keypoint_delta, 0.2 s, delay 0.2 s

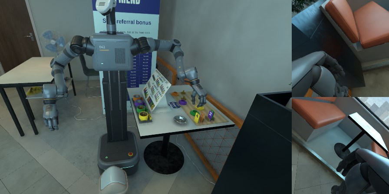R -524 614 715, -2 100 0, 30 1 -95, 34, tips 17 22 123, 26 72 125, 6 72 124, -13 40 67. L 369 505 861, -1 100 -1, -62 0 79, 23, tips 16 -27 124, 25 -66 125, 6 -66 124, -13 -40 67. Base. Camera 1484, 2 48 88, 100 -5 0

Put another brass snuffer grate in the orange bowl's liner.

R500500500499499504502499495t500500500i500500500r500500500 L528508511504500506502499494t500500500i500500500m500500500r500500500 B500500500
